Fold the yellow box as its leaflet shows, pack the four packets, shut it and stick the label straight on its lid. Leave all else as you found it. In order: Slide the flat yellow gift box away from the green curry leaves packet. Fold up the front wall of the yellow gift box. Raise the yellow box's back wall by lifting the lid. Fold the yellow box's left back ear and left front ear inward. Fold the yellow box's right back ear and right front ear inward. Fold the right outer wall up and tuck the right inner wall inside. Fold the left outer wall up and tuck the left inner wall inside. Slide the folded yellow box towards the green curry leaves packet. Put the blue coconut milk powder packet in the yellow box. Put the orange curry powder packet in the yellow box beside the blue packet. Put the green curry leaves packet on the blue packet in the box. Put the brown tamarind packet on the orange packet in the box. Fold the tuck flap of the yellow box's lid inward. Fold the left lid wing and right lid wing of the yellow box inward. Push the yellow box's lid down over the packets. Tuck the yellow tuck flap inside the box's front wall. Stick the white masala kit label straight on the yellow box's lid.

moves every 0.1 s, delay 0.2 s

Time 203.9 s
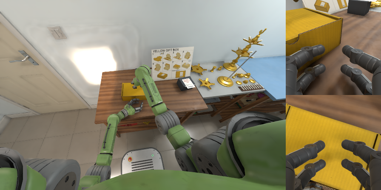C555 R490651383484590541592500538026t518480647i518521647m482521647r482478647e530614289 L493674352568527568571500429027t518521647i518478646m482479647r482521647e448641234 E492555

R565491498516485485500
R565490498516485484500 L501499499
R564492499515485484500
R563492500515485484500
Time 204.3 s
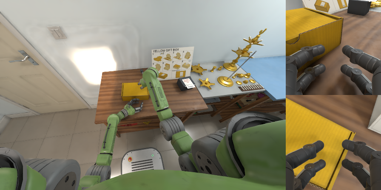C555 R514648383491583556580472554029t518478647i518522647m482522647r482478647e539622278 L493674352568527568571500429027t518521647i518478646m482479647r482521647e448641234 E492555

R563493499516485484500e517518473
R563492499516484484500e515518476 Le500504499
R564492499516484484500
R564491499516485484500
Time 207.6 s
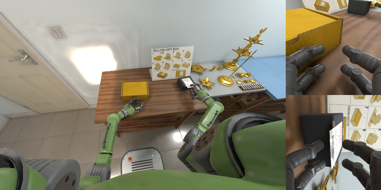C555 R609663386478526594494403525029t518478647i518522647m482522647r482478647e569635273 L492673352568527568571500429027t518521647i518478646m482479647r482521647e448640234 E492555

hold
hold
Rt500503500i500497500m500497500r500503500
Rt500505500i500495500m500495500r500505500
Rt500505500i500495500m500495500r500505500
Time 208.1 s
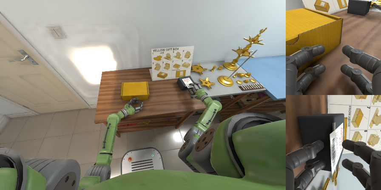C555 R609663387478526594494403526027t518478647i518522647m482522647r482479647e569634273 L492673352568527568571500429027t518521647i518478646m482479647r482521647e448640234 E492555

Rt500505500i500495500m500495500r500505500
Rt500505500i500495500m500494500r500505500
Rt500505500i500495500m500495500r500505500
Rt500505500i500494500m500494500r500505500
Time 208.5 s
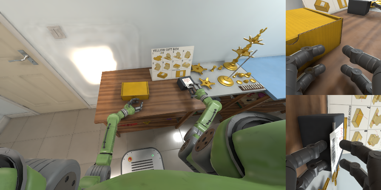C555 R609663387478526594494403526014t518485647i518515647m482515647r482485647e569634273 L492673352568527568571500429027t518521647i518478646m482479647r482521647e448640234 E492555

Rt500505500i500494500m500494500r500505500
Rt500505500i500494500m500494500r500506500
Rt500505500i500494500m500494500r500506500
R500498499t500501500i500498499m500497499r500502499
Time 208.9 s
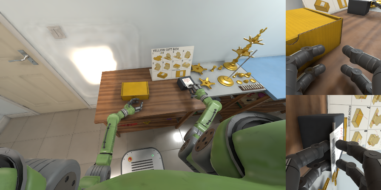C555 R609663387478526594494403526003t518491647i518509647m482509647r482490647e569634273 L492673352568527568571500429027t518521647i518478646m482479647r482521647e448640234 E492555

R500490495t501504497i500492496m500492496r500507496
R501482491t501508495i500487493m500487493r500513493
R502475486t500510495i500486493m500486493r500516492
R503469486m500487494
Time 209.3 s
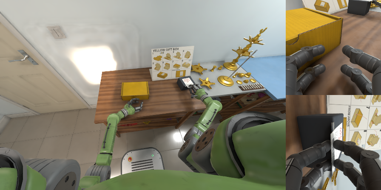C555 R609660386478526594494403525000t518493646i518506646m482506646r482493647e568634272 L492673352568527568571500429027t518521647i518478646m482479647r482521647e448640234 E492555

R501467493499499500500i500488494
R498466503498499499500r500514493
R496466515497500499500
R494468520497500499500
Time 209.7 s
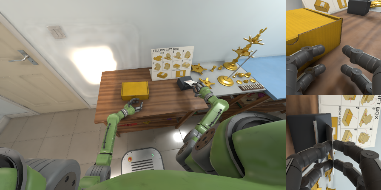C555 R610646383478528594493404527000t518494646i518506646m482505646r482494646e568633271 L492673352568527568571500429027t518521647i518478646m482479647r482521647e448640234 E492555

R496478514
R498491504
R499497499500500500500
R499498498
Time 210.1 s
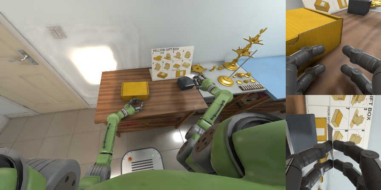C555 R609638388478531593493405530000t518494646i518506646m482505646r482494646e570630275 L492673352568527568571500429027t518521647i518478646m482479647r482521647e448640234 E492555

hold
hold
hold
R474499499
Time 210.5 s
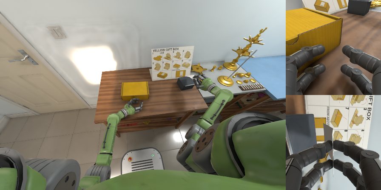C555 R609637389478531593493405530000t518494646i518506646m482505646r482494646e570630275 L492673352568527568571500429027t518521647i518478646m482479647r482521647e448640234 E492555

R448499499
R437500496500501500500
R438499494500502500500
R439501490500504500500
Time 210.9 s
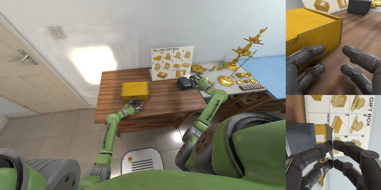C555 R592638388479531593493405531000t518494646i518506646m482505646r482494646e560633269 L492673352568527568571500430027t518521647i518478646m482479647r482521647e448640234 E492555

R440503487501505500500
R439503486501505501500
R439503486501505501500
R440503486500505500500
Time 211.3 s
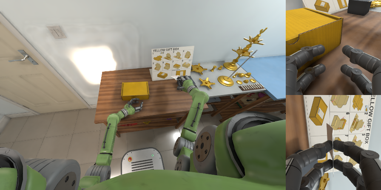C555 R566639384486531594495405531000t518494646i518506646m482505646r482494646e548636255 L493673352568527568571500429027t518521647i518478646m482479647r482521647e448640234 E492555

R441504486500505500500
R442503489500504500500
R444503491500503500500
R446503493
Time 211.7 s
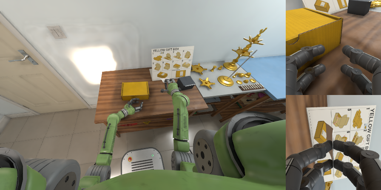C555 R541640379493532595498405532000t518494646i518506646m482505646r482494646e546634244 L493673353568527568571500429027t518521647i518478646m482479647r482521647e448640234 E492555

R447504494501501500500
R448503495501500500500
R449503496
R449504496
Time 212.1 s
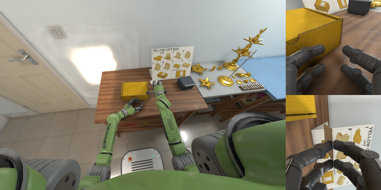C555 R521642377495531595498405531000t518494646i518506646m482506646r482494646e548635246 L493673352568527568571500430027t518521647i518478646m482479647r482521647e448640234 E492555

R448503496
R449503496
R453503496
R470502496
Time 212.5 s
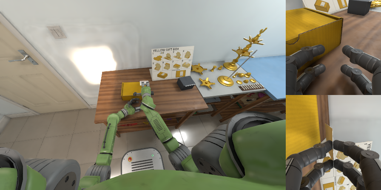C555 R496644376495531595498405530000t518494646i518506646m482506646r482494646e543636254 L493673352568527568571500430027t518521647i518478646m482479647r482521647e448640234 E492555

hold
hold
hold
hold
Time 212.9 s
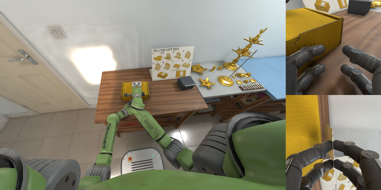C555 R488644375495531595498405531000t518494646i518506646m482506646r482494646e541636257 L493673352568527568571500429027t518521647i518478646m482479647r482521647e449640234 E492555

hold
R501500500
R501501500
hold
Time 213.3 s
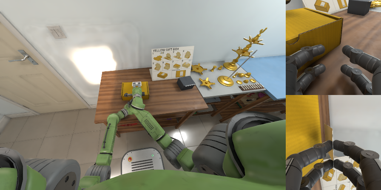C555 R489644375495531595498405531000t518494646i518506646m482506646r482494646e541636257 L493673352568527568571500429027t518521647i518478646m482479647r482521647e448640234 E492555

hold
R501499499i501488495m501487494r501514493
hold
R501502499 L500499502501499499500
R501508499 L500500506503498498500
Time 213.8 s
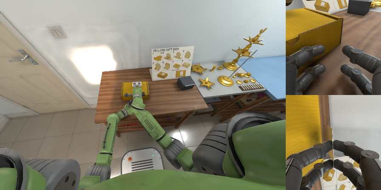C555 R489645375495531595498405531000t518494646i518506646m482506646r482494646e541636257 L493673352568527568571500429027t518521647i518478646m482479647r482521647e448640234 E492555

R501512499499499500500 L500500509504498497500
R501512498 L499500510504497496500
R501510497497500500500 L499500508503498497500
R501509496494500500500 L500500503502499498500
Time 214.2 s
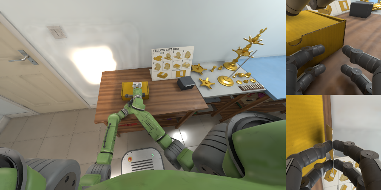C555 R489648375494532595498405532000t518494646i518506646m482506646r482494646e541637256 L493673356567522571573500431027t518521647i518478646m482479647r482521647e448641236 E492555

R500509495492500499500
R500509495491500499500
R500509497489500499500
R501510499487500499500
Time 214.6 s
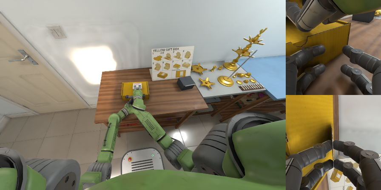C555 R489654373494542591497409541000t518494646i518506646m482506646r482494646e541636257 L492673357566519572574500432026t518521647i518479646m482479647r482521647e448641237 E492555

R500507500489500500500
R500503500494500500500
hold
hold
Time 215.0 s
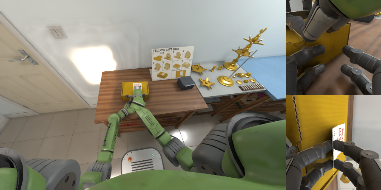C555 R489657373495554584497416554000t518494646i518506646m482506646r482494646e539634260 L492673357566519572574500432026t518521647i518479646m482479647r482521647e448641237 E492555

Ri501488494m501487493r501514493
Ri501488494m501487493r501514493
R500499499i501488494m501487493r501514493
Ri501488495m501487494r501514493
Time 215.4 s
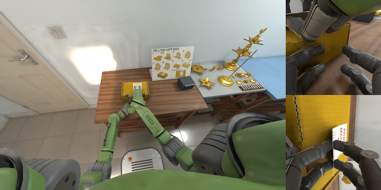C555 R489657373495554584496416554000t518494646i518506646m482506646r482494646e539634260 L492673357566519572574500432026t518521647i518479646m482479647r482521647e448641237 E492555

Ri501488495m501487494r501513494
Ri501488495m501487494r501513494
Ri501488495m501487494r501513494
Ri501488495m501487494r501513494
R500498499t500504498i501494497m501493497r501507497
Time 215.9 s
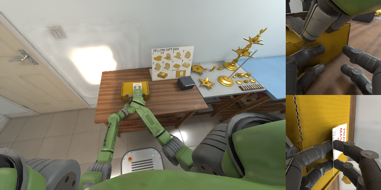C555 R489657373495554584497416554000t518494646i518505646m482506646r482494646e539634260 L492673357566519572574500432026t518521647i518479646m482479647r482521647e448641237 E492555

R500498500499500500500t500501500i500499500m500499500r500501500
R500498500t500499500i500501500m500501500r500499500
R500497500t500498500i500502500m500502500r500498500
R500497501499500500500t500498500i500502500m500502500r500498500
Rt500497500i500503500m500503500r500497500
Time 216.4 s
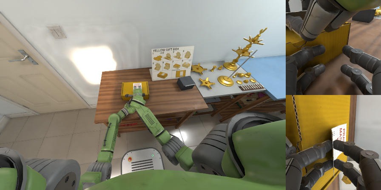C555 R489657373495555583496417555000t518493646i518507647m482507646r482493646e538634261 L492673357566519572574500432026t518521647i518479646m482479647r482521647e448641237 E492555

R500498501t500490500i500510500m500509500r500490500
R500498501499500500500t500484500i500513500m500513500r500484500
Rt500484500i500511500r500484500
R500498500498500500500t500488500r500487500
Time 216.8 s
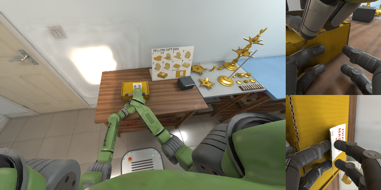C555 R489656374495556583496417556012t518485646i518513646m482513646r482486646e538633262 L492673357566519572574500432026t518521647i518479646m482479647r482521647e448641237 E492555

R500499500494500499500i500503500m500503500
R500500501487500499500t500502500i500495499m500495499r500502500
R499501502482501499500t500513497i500484495m500485495r500514496
R499500502479500499500t500521494i500474489m500474489r500526491
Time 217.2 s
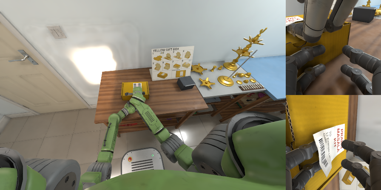C555 R489656375495564577496423564032t518472646i518520646m482520646r482476646e535631265 L492673357566519573574500433026t518521647i518479646m482479647r482521647e448641237 E492555

R500499502477500498500t500520493i500474487m500474487r500528488
R500500502477500498500t500506498i500491496m500491496r500511496 Li500499501
R500501502477500498500t500499502i500499502m500497501r500504501
R500501501477500499500t500494503i500505504m500504503r500497503
